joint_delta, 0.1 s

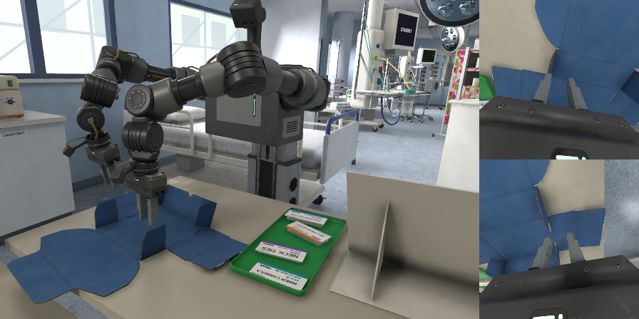R joints 104 9 -119 75 -72 31 -27, 562 -140 124, -20 0 -98, 1 -100 -1, 30. L joints 102 7 -120 74 -65 20 -21, 602 114 100, 0 -1 -100, 1 -100 1, 31. Torso joints 711. Base. Camera 1013 764 459, -73 -63 -27, -65 76 2

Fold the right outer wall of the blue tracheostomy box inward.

R500491499490497504501500 L499493499489500501498500 B500500500
